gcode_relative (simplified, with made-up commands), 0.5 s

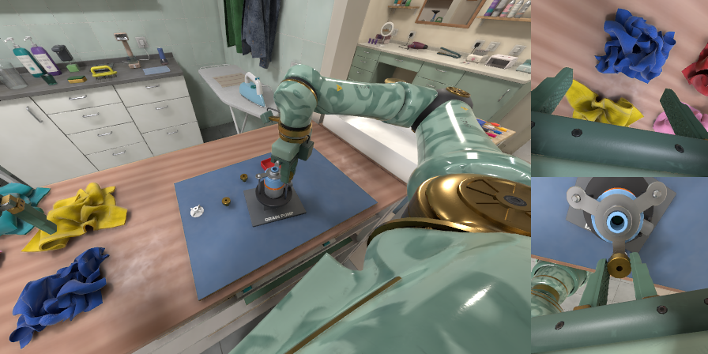R 351 -312 181, 0 0 -100, 29 -96 0, 27. L 525 222 206, 0 0 -100, 0 100 0, 110. Base. Head -40 46. Camera 132 -51 517, 54 -44 -72, -64 -77 0

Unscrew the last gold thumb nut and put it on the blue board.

T1 G91 G1 X0.5 Y-0.8 Z0.3 A0.0 B0.0 C59.6 S0.0
